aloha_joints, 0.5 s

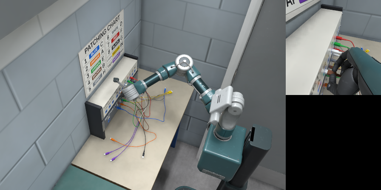R joints 114 31 -118 92 -112 96 -18, 645 -205 209, 51 -4 -86, -8 -100 0, 0, tips 18 36 106, 18 56 108, 7 45 63, -10 43 56, -22 42 51. Torso joints 632. Base. Camera 146 774 1345, 25 -65 -72, -92 -39 4
[1.992, 0.547, -2.065, 1.613, -1.948, 1.676, -0.312, 0.00, 0.018, 0.036, 0.106, 0.018, 0.056, 0.108, 0.007, 0.045, 0.063, -0.010, 0.043, 0.056, -0.022, 0.042, 0.051, 0.632, 0.000, 0.000, 0.000]

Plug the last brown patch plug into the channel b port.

[1.990, 0.541, -2.063, 1.595, -1.944, 1.678, -0.318, 0.00, 0.022, 0.057, 0.092, 0.023, 0.036, 0.094, 0.007, 0.045, 0.063, -0.011, 0.044, 0.055, -0.021, 0.041, 0.051, 0.632, 0.000, 0.000, 0.000]
